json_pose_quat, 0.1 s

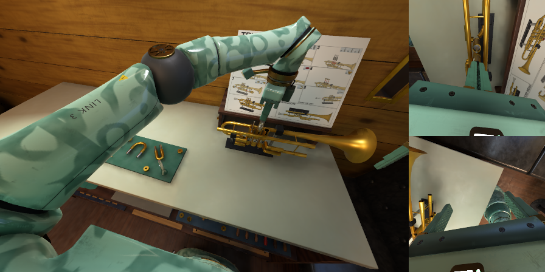R 360 -360 240, -1 0 -100, -87 -50 1, 110. L 546 -78 219, 0 0 -100, 97 -26 0, 3. Base. Head 15 48. Camera 145 20 523, 65 17 -74, 26 -97 0
{"right": {"position": [0.360, -0.360, 0.240], "rotation": [0.003, 0.865, -0.501, -0.005], "gripper": 0.110}, "left": {"position": [0.546, -0.078, 0.219], "rotation": [0.002, -0.794, -0.608, 0.000], "gripper": 0.003}, "base": [0.000, 0.000, 0.000], "head": [0.261, 0.839]}

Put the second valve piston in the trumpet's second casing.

{"left": {"position": [0.545, -0.078, 0.200], "rotation": [0.002, -0.793, -0.609, 0.002], "gripper": 0.000}, "head": [0.258, 0.839]}
